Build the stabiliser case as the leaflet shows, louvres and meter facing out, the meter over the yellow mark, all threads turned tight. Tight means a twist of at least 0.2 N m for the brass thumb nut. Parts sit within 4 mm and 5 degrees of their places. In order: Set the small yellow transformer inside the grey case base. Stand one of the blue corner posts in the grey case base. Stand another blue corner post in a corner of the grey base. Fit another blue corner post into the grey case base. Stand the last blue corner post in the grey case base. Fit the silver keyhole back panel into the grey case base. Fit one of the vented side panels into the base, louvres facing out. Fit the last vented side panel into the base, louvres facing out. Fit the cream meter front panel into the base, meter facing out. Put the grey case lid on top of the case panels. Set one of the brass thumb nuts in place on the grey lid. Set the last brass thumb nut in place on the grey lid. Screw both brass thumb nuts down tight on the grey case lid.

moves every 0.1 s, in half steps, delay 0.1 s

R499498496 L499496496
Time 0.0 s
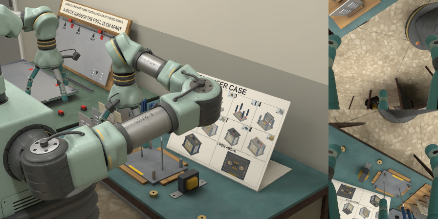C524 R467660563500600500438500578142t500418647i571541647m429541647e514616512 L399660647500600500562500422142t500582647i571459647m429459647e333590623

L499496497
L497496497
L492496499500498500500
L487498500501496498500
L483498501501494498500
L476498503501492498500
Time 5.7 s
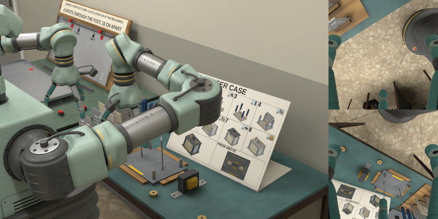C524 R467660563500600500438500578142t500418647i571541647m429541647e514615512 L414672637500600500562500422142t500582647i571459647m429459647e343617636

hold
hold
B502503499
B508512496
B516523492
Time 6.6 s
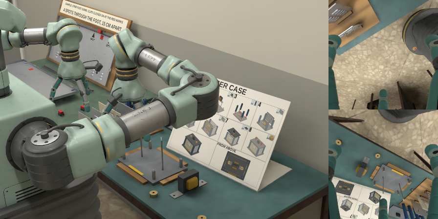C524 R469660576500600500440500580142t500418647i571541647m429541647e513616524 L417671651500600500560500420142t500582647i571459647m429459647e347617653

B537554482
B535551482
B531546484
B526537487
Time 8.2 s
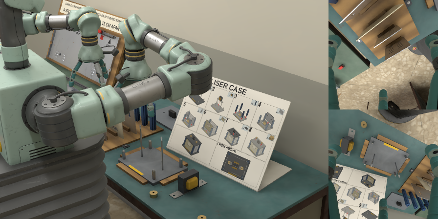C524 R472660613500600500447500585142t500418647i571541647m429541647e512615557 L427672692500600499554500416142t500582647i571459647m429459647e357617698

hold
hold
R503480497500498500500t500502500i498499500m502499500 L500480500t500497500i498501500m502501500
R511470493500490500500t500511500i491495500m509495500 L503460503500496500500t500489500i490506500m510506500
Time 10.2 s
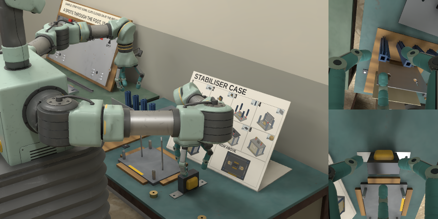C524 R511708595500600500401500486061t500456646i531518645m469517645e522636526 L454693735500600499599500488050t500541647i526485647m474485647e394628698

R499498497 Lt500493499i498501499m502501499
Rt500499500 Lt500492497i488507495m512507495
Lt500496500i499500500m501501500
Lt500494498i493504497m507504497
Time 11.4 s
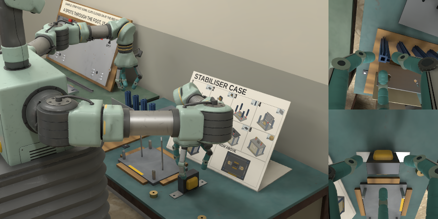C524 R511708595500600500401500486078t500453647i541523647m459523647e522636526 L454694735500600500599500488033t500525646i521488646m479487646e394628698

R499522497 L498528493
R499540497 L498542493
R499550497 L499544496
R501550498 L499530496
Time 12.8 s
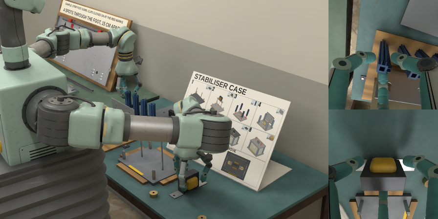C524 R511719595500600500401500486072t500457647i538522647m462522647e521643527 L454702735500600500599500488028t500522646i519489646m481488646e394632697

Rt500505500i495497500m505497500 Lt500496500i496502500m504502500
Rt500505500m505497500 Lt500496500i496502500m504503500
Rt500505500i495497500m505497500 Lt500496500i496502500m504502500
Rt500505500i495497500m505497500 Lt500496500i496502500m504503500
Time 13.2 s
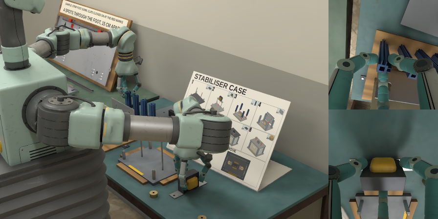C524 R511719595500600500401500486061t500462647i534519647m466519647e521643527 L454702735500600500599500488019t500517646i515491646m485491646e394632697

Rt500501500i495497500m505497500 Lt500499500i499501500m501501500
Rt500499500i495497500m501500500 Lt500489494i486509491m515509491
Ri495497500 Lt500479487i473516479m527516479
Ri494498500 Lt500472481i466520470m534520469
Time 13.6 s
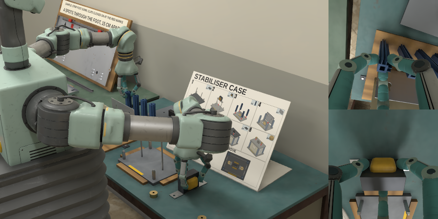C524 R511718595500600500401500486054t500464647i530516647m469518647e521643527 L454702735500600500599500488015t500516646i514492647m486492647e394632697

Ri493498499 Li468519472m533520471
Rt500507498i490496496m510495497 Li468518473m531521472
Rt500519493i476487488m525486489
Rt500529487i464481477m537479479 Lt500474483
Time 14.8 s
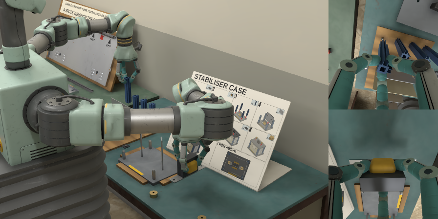C524 R510701597500600501402500479047t500469645i526513646m470517646e522632528 L454683734500600500599500487012t500514645i512494645m489491645e392622698

R440394575500412500500 L500406372
R433422583500402500500 L501432349
R430442586500398500500i462482476 L501450336500500500500
R430452586500396500500 L501458332m530524472
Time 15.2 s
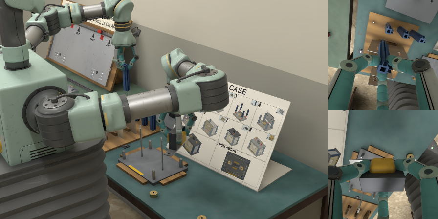C524 R501684608500600500420500440047t500469645i526513646m470517646e519618540 L455666717500600500599500488012t500514645i511493645m488491645e386613698

R430454586500396500500 L502460328
R431456587500396500500 L502462328
R433462583502400501500 L502468332
R437474576502406501500 L501480343
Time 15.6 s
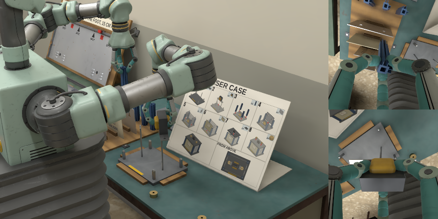C524 R490677622500600500466500406047t500469645i526514646m470517646e512611556 L455660691501600501599500488012t500514645i511494645m488492645e385611697

R451492560502424501500 L500502372
R469512538500452500500i462482476m539479476 L499524413
R484526516500476500500 L499532453i469516475m529525472
R495528503
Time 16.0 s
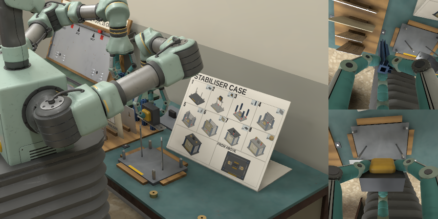C524 R482676634500600500510500401047t500469645i526514646m470517646e505609567 L455659670500600501599500488012t500514645i511494645m488492645e392610696

R497522497 L501508492500500500500
L499500496
hold
Lt500473482i471517476
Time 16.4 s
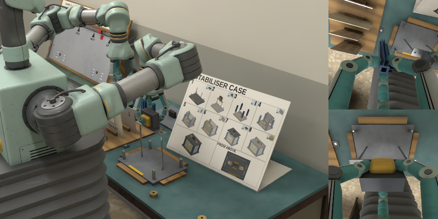C524 R481681634500600500514500401047t500469645i526514646m470517646e505612569 L456662668500600500599500488012t500515645i510493645m487493646e392612697

hold
hold
R499494497
R499498496i462483476m540480476
R499502496
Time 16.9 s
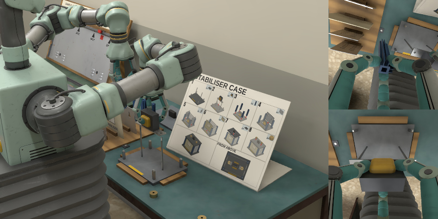C524 R481682634500600500514500401047t500469645i526514646m470517646e505612569 L456662668500600500599500488012t500515645i510494645m487493645e392613697

R499504496
R499504496
R499504497 Li472517477
R499504497
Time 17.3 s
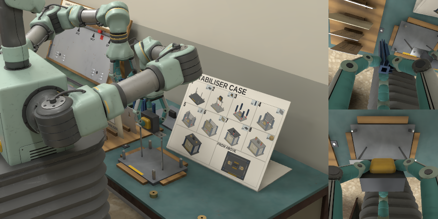C524 R481684634500600500514500401047t500469645i526514646m470517646e505613569 L456662668500600500599500488012t500515645i510494645m487493645e392613697

R499506497
R499506496
R499506496
R497504495
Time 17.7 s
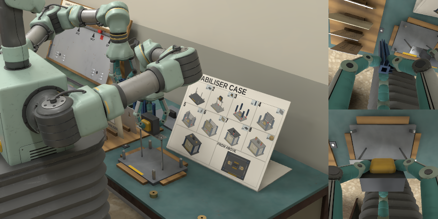C524 R481686634500600500514500401047t500469645i526514646m470517646e505615569 L456662668500600500599500488012t500515645i510494645m487493645e392613697

Ri461484477
hold
Li473516478m531523471
R499490497
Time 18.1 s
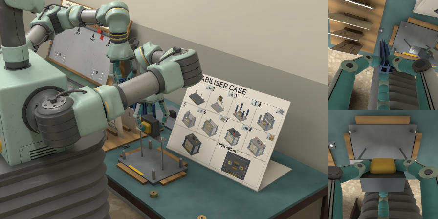C524 R481688634500600500514500401047t500470645i526514646m470518646e505616569 L456662668500600500599500488012t500515645i510494645m487493645e392613697

hold
R499492497
R499504496
R499520496
R499542496 Li474516479
R499556497 Lt499472481
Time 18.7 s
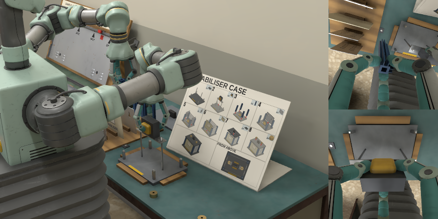C524 R481689634500600500514500401047t500470645i526514646m470518646e505617569 L456662668500600500599500488012t500515645i510494645m487493645e392613697

R499564497t500525489i461484476m540480476
R497566497
R497568497
R497568497
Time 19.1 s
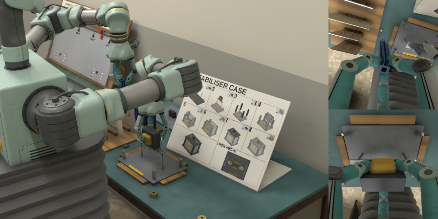C524 R481700634500600500514500401047t500470645i526515646m471518646e505624570 L456662668500600500599500488012t500515645i510494645m487493645e392613697

R499562497
R499552496
R499536497
R499524496
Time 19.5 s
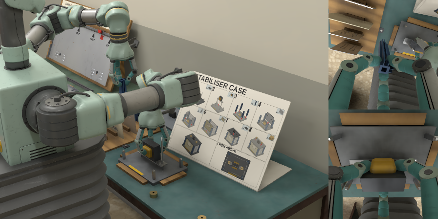C524 R481712635500600500514500401047t500470645i526515646m471518646e505632571 L456662668500600500599500488012t500515645i510494645m487493645e392613697

Lt499472481i475516480m531524470
hold
hold
hold
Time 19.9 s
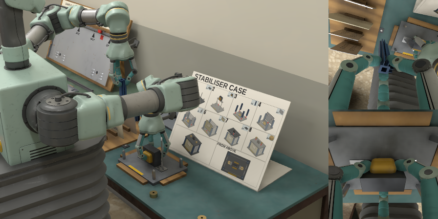C524 R481716634500600500514500401047t500470645i526515646m471518646e504635571 L456662668500600500599500488012t500515645i510494645m487493645e392613697

R499498497t500513496i478491491m522489491
Rt500501500i499500500m501500500
R497496497t500499500i501501500m499501500
R497494495t500497500i502501500m498501500
R497480495t500497500i502502500m498501500
R499458496t500492500i509506500m494503500 L499494496t499471481i476516481
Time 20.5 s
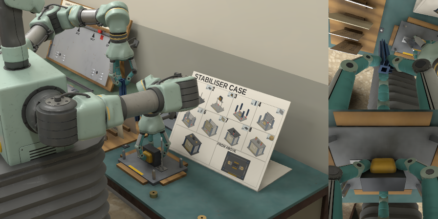C524 R481716635500600500514500401053t500467645i529516647m468520647e504635571 L456662668500600501599500488012t500515645i510494645m487493645e392613697

R499420496t500485500i514509499m491505500e506456496 L499480491
R502386494t500486501i513509499m493503500e508432490 L497468482
R507358485500506500500t500493501i506504500e510412482 L499488453t499471481
R513344473500516500500t500499501e514404469 L499524420t499471481
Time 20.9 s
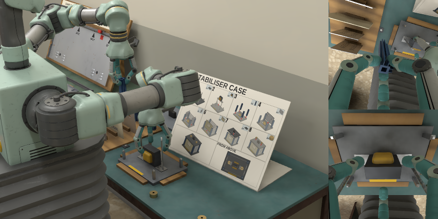C524 R481706634500600500514500401076t500454646i540523646m461523647e505629570 L456660667500600500599500488012t500515645i511494645m487493645e393611696

R526344452500530500500i499499500 L501566393t499471481
R540354431500546500500t500501500 L503590383t499471481i476516482
R555380404500564500500i499499500 L501606393t499471481
R567404385500578500500 L499610413498500499500t499471481
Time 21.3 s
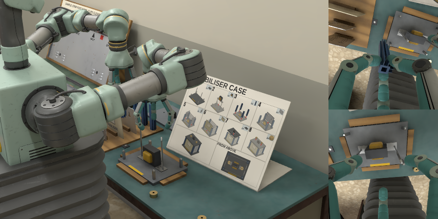C524 R485682629500600500500500400079t500453647i541524647m460523647e509613563 L456668653500600501599500488012t500515645i511494645m487493645e401616695

R577430369499590502500 L497596444t499471480
R582448361499596502500 L497576470t499471480
R583460357499600502500 L498554487t499471480
R584464355500600500500 L498538493t499471480
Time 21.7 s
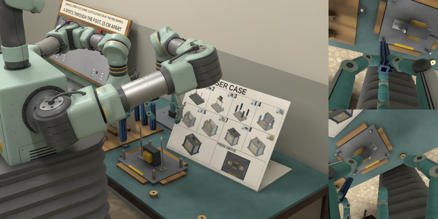C524 R497669610500600501456500410078t500453647i541523647m460523647e516606542 L456684642500600500599500488012t500515645i511494645m487493645e408627693

R585466355498600499500 L499522497t499471480m531524469
R585468355498600499500 Lt499471481i476516482
R580480364498594499500 L498500499t499471481
R572494378500584500500 Lt499471481m531524470
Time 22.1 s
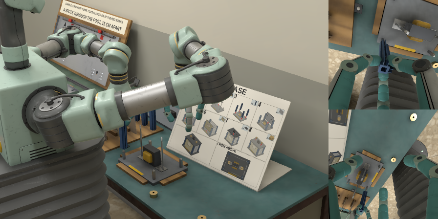C524 R510663587500600501415500447078t500453647i541523647m460523647e520605516 L456690642500600500599500488012t500515645i511494645m487493645e408631693

R550516413500560500500 Lt499471480
R528532448500536500500 Lt499471481
R509530478 Lt499471480m531524469
Lt499471480
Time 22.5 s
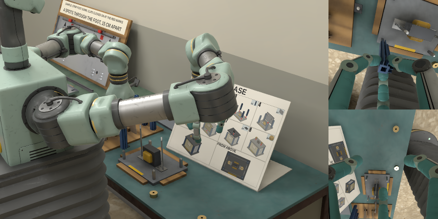C524 R520664571500600501401500484078t500453647i541523647m460523647e519608500 L456689642500600500599500488012t500515645i511494645m487493645e408631693

Lt499471480i477516482
Lt499471480
Lt499471480
Lt499471480
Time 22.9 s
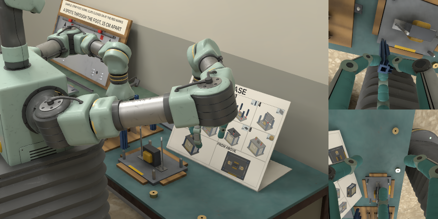C524 R521667570500600501401500486078t500453647i541523647m460523647e519610499 L456689642500600500599500488012t500515645i511494645m488493645e408631693

Lt499471480
Lt499471480
R497498501 L497498501t499471480
Lt499471480
L497498501t499471480m531525469
Lt499471481i477515483
Lt499471480m530525470
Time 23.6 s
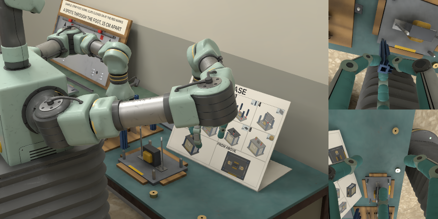C524 R521667570500600501401500486078t500453647i541523647m460523647e519610499 L456690642500600500599500488012t500515645i511494645m488493645e408631693

Lt498471480
Lt498471480
L498500499t498471480
L496504501498496499500t498471480
L495508503496494499500t498471480
L495510503t498471480
L496510501t498471480
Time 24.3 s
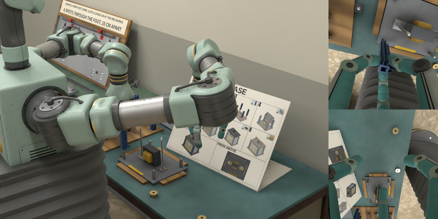C524 R521667570500600501401500486078t500453647i541523647m460523647e519610499 L456690642500600499599500490012t500515645i511494645m488493645e407632693

L496512499t498471480
L498512499t498471480
L498512499t498471480
L498512499t498471480
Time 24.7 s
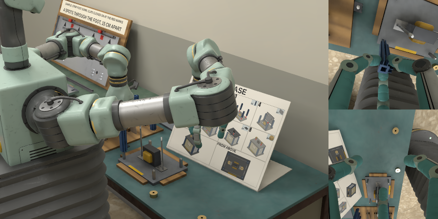C524 R521667570500600501401500486078t500453647i541523647m460523647e519610499 L455693643501600498600499491012t500515645i511494645m488493645e406634694

L496512499t498471480
L496512499t498471480i478515484
L498512499501500498500t498471480
L498512499t498471480
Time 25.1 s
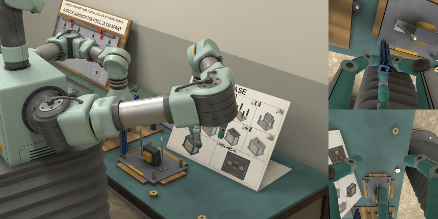C524 R521667570500600501401500486078t500453647i541523647m460523647e519610499 L455695643500600498600499491012t500515645i511494645m488493645e406635694

L498512499t498471480
L498510499t498471480
L498510499t498471480m530526470
L498512499t498471480
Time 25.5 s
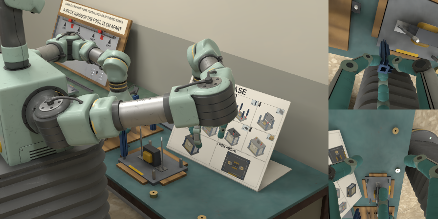C524 R521667570500600501401500486078t500453647i541523647m460523647e519610499 L455697643501600499600499491012t500515645i511494645m488493645e406637694

L498512499t498471480
L498512499t498471480
L498512499t498471480i478514484
L498510499t498471480
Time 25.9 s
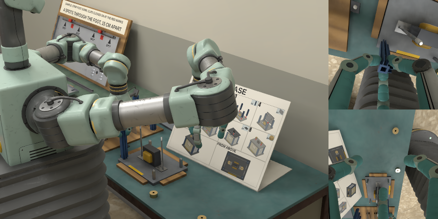C524 R521667570500600501401500486078t500453647i541523647m460523647e519610499 L455700643501600499600499491012t500515645i511494645m487493645e406638694

Lt498471480
Lt498471480
Lt498471480m529525471
Lt498471480
Lt498471480
Lt499477486i483511489m525517480
Lt500492496i494504497m509508495
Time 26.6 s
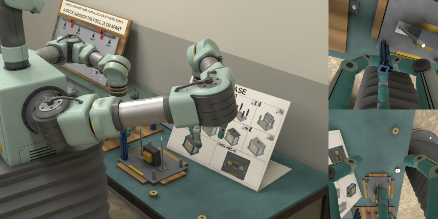C524 R521667570500600501401500486078t500453647i541523647m460523647e519610499 L455701643501600499600499491012t500515645i511494645m487493645e406639694

L496498499t500501500i501500500m499500500
Lt500502500i501499500m498500500
L498494499t500503500i502499500m497499500
L498480499t500503500i503498500m497499500
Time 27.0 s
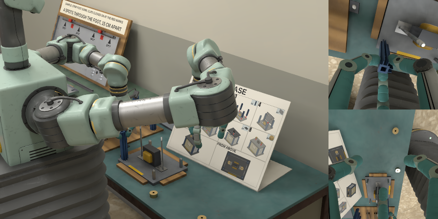C524 R521667570500600501401500486078t500453647i541523647m460523647e519610499 L455701643501600499600499491016t500518646i513493646m486492646e406639694

L497458501t500507500i508495500m493496500
L500424513t500507501
L501402534t500504501i506497501m495497501
L505406575i503498501
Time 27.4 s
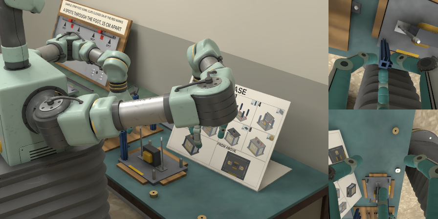C524 R521667570500600501401500486078t500453647i541523647m460523647e519610499 L455696643501600499600499491029t500524646i519489646m481489646e405636694

L507430614
L511460647501500503500
L512480662501502503500
R497498501 L513492666
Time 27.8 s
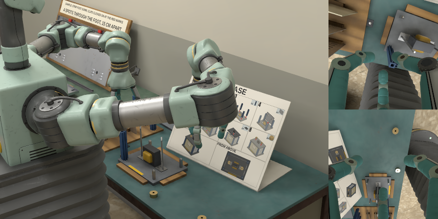C524 R521667570500600501401500486078t500453647i541523647m460523647e519610499 L457684658501600499600499491034t500525647i521488647m478488647e397626697

L513496666
L513496666
L511496666502502501500
L511498666
